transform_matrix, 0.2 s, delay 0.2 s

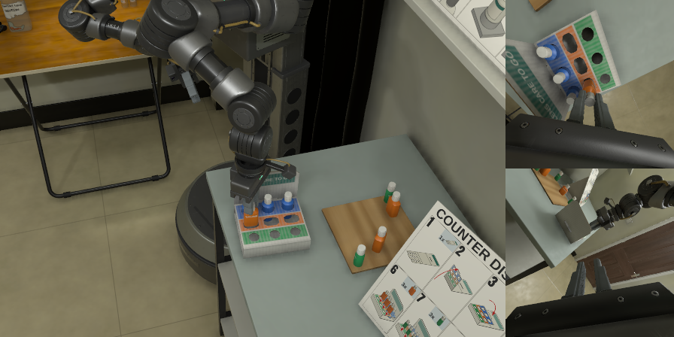R 305 181 1042, 27 93 -26, 35 16 92, 17. L 371 517 966, -1 2 -100, 89 45 0, 17. Base. Camera 898 1197 1964, -43 -55 -71, -80 60 2
right matrix: -0.897 0.353 0.268 0.305 0.339 0.157 0.927 0.181 0.285 0.922 -0.261 1.042; gripper: 0.017
left matrix: -0.450 0.893 -0.010 0.371 0.893 0.450 0.016 0.517 0.018 -0.002 -1.000 0.966; gripper: 0.017
base: 0.000 0.000 0.000

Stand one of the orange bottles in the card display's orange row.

right matrix: -0.897 0.353 0.268 0.306 0.340 0.160 0.927 0.181 0.284 0.922 -0.263 1.042
left matrix: -0.449 0.893 -0.010 0.371 0.893 0.449 0.016 0.518 0.019 -0.001 -1.000 0.952; gripper: 0.013
